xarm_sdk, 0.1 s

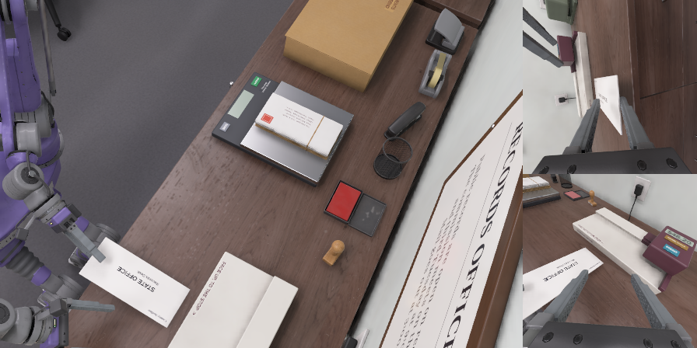R 470 -192 133, 62 45 -64, 62 -78 5, 80. L 329 -61 61, 84 -17 -51, -52 0 -85, 36. Camera 767 -311 1274, -15 46 -87, 88 46 10
right.set_servo_cartesian([469.7, -192.0, 132.7, 175.4, -49.8, 41.8])
right.set_gripper_position(850)
left.set_servo_cartesian([329.0, -60.6, 60.8, -121.0, -5.1, -98.6])
left.set_gripper_position(386)

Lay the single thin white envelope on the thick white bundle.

right.set_servo_cartesian([469.6, -192.2, 132.7, 175.4, -49.8, 41.8])
left.set_servo_cartesian([343.5, -61.0, 102.6, -118.2, -4.7, -98.8])
left.set_gripper_position(3)
